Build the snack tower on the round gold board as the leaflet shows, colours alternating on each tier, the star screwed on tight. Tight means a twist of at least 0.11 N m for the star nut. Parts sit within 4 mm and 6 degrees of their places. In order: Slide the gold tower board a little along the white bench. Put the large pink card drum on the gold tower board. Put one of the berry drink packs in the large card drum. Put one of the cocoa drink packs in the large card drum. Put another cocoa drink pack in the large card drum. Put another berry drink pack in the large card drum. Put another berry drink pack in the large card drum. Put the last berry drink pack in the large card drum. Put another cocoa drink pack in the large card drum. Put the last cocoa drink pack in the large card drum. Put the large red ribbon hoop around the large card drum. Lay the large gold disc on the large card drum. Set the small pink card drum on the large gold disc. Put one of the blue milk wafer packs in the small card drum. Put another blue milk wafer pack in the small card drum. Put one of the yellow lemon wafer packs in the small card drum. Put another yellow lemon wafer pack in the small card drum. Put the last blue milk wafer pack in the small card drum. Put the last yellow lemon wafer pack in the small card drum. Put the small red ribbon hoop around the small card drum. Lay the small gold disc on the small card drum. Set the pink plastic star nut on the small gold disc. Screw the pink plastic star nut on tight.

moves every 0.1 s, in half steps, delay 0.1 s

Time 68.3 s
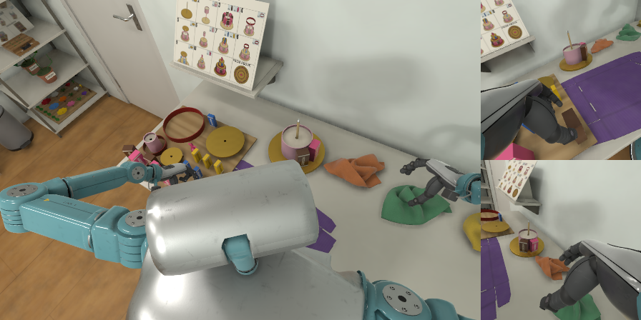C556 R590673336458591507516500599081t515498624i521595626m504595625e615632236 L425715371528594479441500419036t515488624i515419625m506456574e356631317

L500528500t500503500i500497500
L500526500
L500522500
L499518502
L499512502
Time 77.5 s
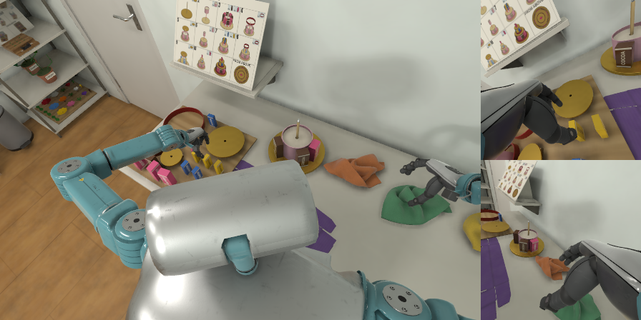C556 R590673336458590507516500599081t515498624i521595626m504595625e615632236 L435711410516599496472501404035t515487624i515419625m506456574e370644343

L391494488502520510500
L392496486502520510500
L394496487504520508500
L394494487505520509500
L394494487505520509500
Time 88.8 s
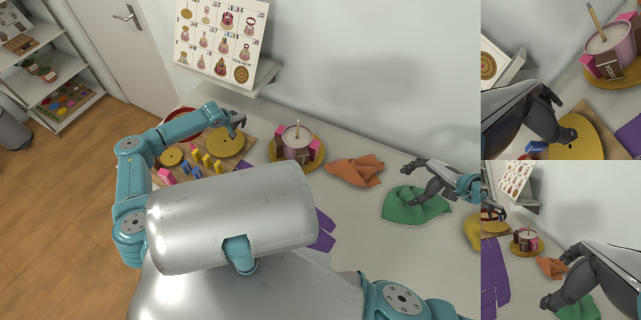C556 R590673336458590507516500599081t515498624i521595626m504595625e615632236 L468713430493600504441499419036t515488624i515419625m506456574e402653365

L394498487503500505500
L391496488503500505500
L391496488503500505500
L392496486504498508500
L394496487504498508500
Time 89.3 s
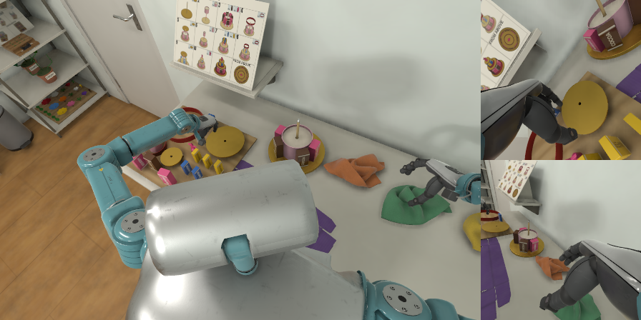C556 R590673336458590507516500599081t515498624i521595626m504595625e615631236 L439712426488599509441500419036t515488624i515419625m506456574e382648354

L394496487503500505500
L394496487503500505500
L392496486505500507500
L392496489505498507500
L392496489505498507500
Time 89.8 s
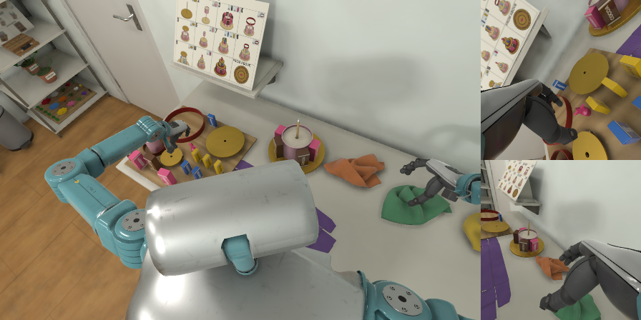C556 R590673336458590507516500599081t515498624i521595626m504595625e615631236 L413711423482598513441500419036t515488624i515419625m506456574e368642341

L392498486503500505500
L392496486503500505500
L391496488505498507500
L392496489505498507500
L394498487504500508500
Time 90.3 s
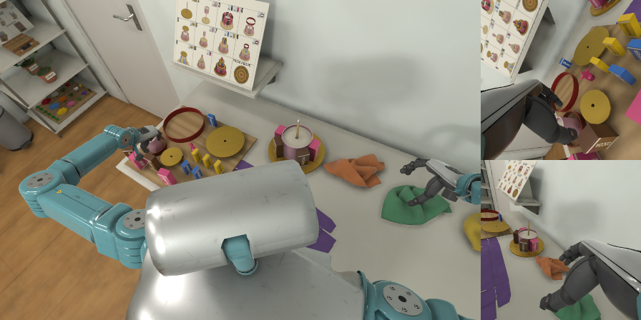C556 R590673336458590507516500599081t515498624i521595626m504595625e615631236 L381710419476596517442500418036t515488624i515419625m506456574e360637329

L401504488505500507500
L415514489503500505500
L448526493
L478532498
L496524499
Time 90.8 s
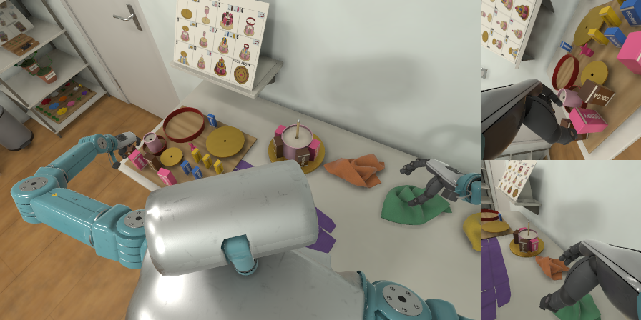C556 R590673336458591507516500599081t515498624i521595626m504595625e615631236 L360713417472594519442500418036t515488624i515419625m506456574e358635325

hold
hold
hold
hold
L502512501t500503500i500496500
L500524503500498500500
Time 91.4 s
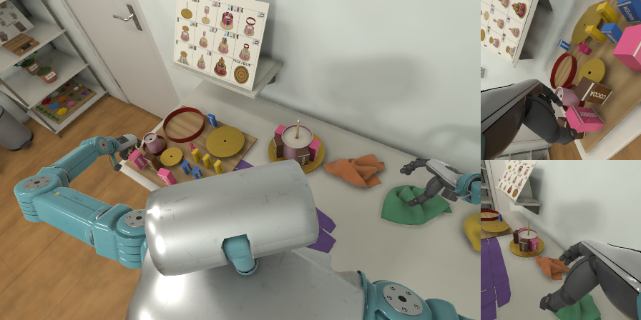C556 R590673336458591507516500599081t515498624i521595626m504595625e615631236 L360715416472594519442500418036t515488624i515419625m506456574e359636326

L499528502i500497500
L500526500
L501524498
L498520499
L500512500
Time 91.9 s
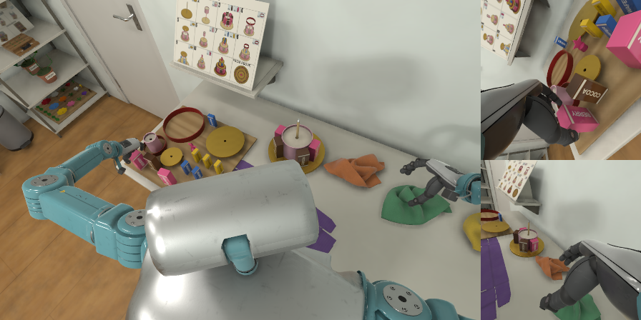C556 R590673336458591507516500599081t515498624i521595626m504595625e615631236 L360722417472594519443500418040t515491624i515415625m506456574e360638328

hold
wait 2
Lt500495500i500505500
hold
Lt500495500i500505500
Lt500496500i500505500
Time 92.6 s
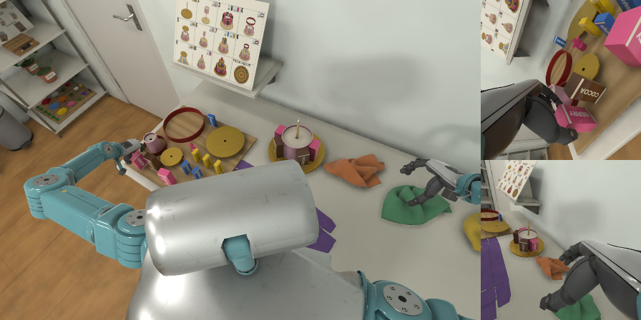C556 R590673336458591507516500599081t515498624i521595626m504595625e615631236 L360723417472594519443500418035t515488624i515419625m506456574e360639329

Lt500497500i500505500
Lt500497500i500505500
Lt500496500i500505500
Lt501500500i500501500
Lt501493499i501507499m500500499
Lt501485497i501515497m500500497
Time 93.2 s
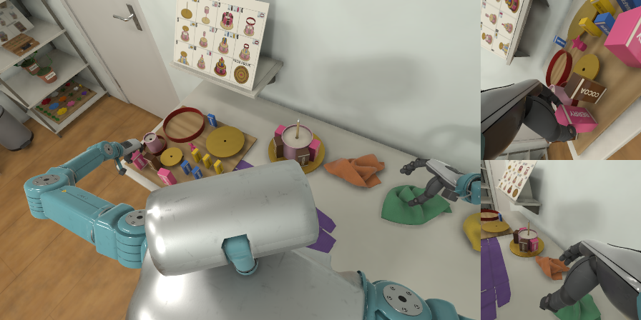C556 R590673336458591507516500599081t515498624i521595626m504595625e615631236 L360723417472594519443500418029t515484625i515424626m506456574e360639329

Lt501480496i502520496
Lm500500497
L500486500t501480496i502521495m500500497
L500460500501504498500m500500497
L500430500503508500500m500500497
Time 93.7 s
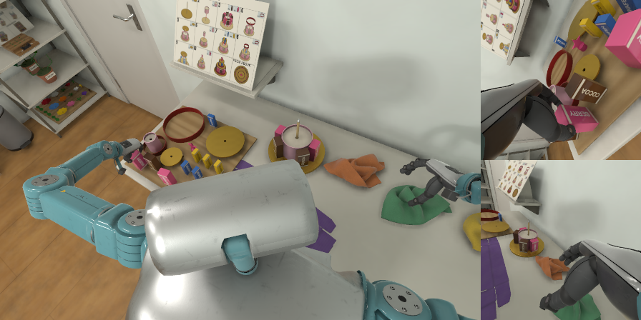C556 R590673336458591507516500599081t515498624i521595626m504595625e615631236 L360721417472594519443500418026t515482624i515426625m506456570e360639328

L501408498502508501500
L517400498500508500500m500500497
L542406496498510499500
L569428492498518499500m500500497
L591460490500532500500
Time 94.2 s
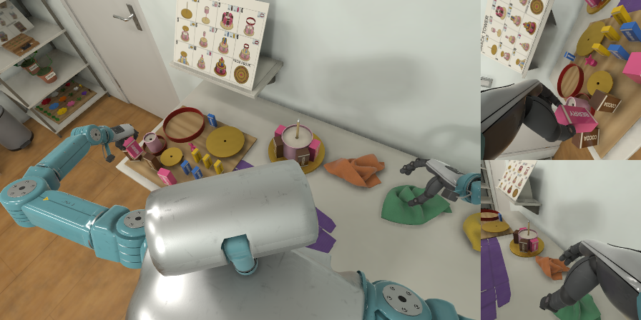C556 R590673336458591507516500599081t515498624i521595626m504595625e615631236 L366698416474594522436500423026t515482624i514426625m506456565e357631321

L604484490500538500500
L610496490500536500500t500480496m500499498
L610500490500530500500
L611502488500528500500
L611502488498528499500
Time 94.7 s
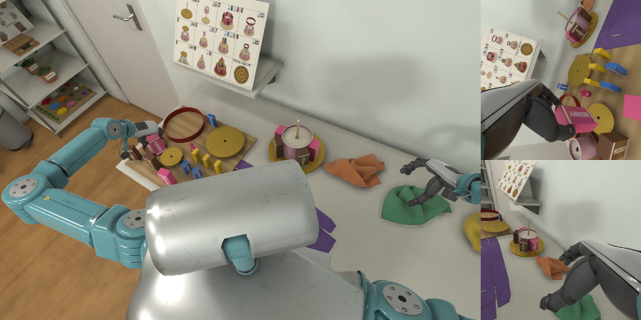C556 R590673336458591507516500599081t515498624i521595626m504595625e615631236 L394694414481594529416500446027t514482624i514426625m506455562e358632323

L610500490498530499500
L611500491501530498500
L611500488501528498500
L610500490500528500500
L610500490500528500500e535522552
